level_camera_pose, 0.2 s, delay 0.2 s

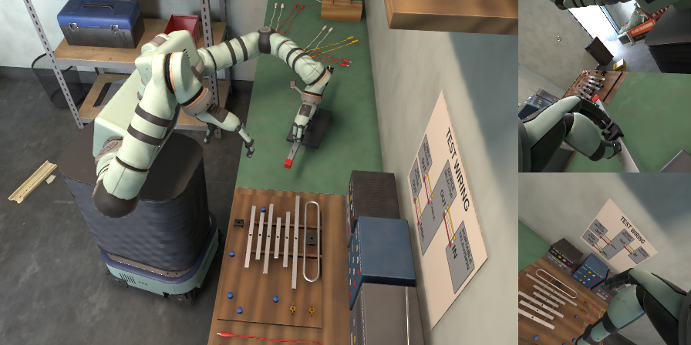R -70 679 665, 0 100 0, 95 0 -30, 81, tips 13 -10 103, 18 89 104, 3 90 105. L 129 1032 1055, -2 100 -2, 36 2 93, 30, tips 12 -18 104, 18 -61 106, 4 -61 105. Base. Camera 1134, 0 76 65, 100 1 0
R482670416500600500595500470081t500500500i500500500m500500500 L532758514498600498536502593030t500500500i500500500m500500500 B500500500

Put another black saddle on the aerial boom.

R483670416 L532756513498600498536502593034t501503501
